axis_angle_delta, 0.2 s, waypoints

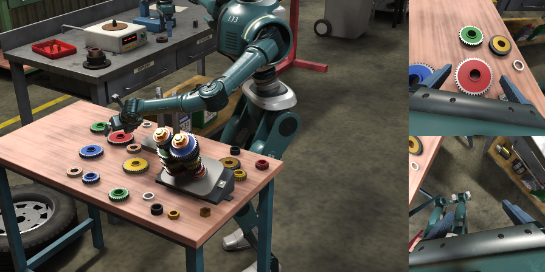R 279 -348 302, -1 0 -100, 0 -100 0, 110. L 578 54 57, 13 -71 -70, -98 -19 1, 110. Base. Camera 839 1906 985, -27 -84 -46, -95 32 -2

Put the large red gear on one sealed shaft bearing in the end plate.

right position: 0.0 0.1 0.0; rotation: 0.09 -1.00 -0.04 0.4
left position: 0.1 -0.9 -3.6; rotation: -0.36 -0.93 -0.08 0.1
base: -0.1 0.0 0.0
